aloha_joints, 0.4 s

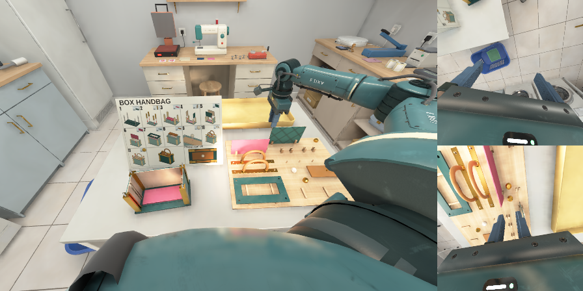R joints 77 73 -82 82 -93 86 -56, 454 -498 175, -1 -1 -100, 90 -43 -1, 24. L joints 131 55 -113 79 -69 105 -119, 475 377 426, 0 0 -100, -61 79 -1, 110. Torso joints 473. Base. Head -29 46. Camera 99 -39 582, 61 -34 -72, -49 -87 0
[2.288, 0.954, -1.979, 1.386, -1.211, 1.828, -2.086, 1.00, 1.350, 1.276, -1.426, 1.423, -1.628, 1.505, -0.981, 0.22, 0.473, 0.000, 0.000, 0.000, -0.510, 0.801]

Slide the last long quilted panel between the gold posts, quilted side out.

[2.287, 0.954, -1.979, 1.385, -1.211, 1.828, -2.086, 1.00, 1.324, 1.279, -1.406, 1.141, -1.614, 1.483, -1.252, 0.22, 0.473, 0.000, 0.000, 0.000, -0.508, 0.801]
